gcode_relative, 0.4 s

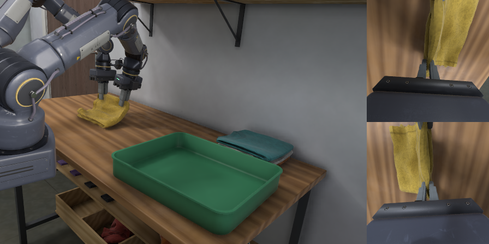R 524 115 84, -12 20 -97, 98 20 -8, 7. L 503 253 82, -6 -7 -100, -98 -19 7, 7. Base. Camera -84 -913 392, 65 70 -30, 75 -66 8

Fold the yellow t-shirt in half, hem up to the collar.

T1 G91 G1 X-1.9 Y0.3 Z4.7 A0.2 B-1.1 C0.0 S5.9
T2 G91 G1 X-1.6 Y-0.9 Z3.8 A0.5 B-0.3 C0.5 S5.1
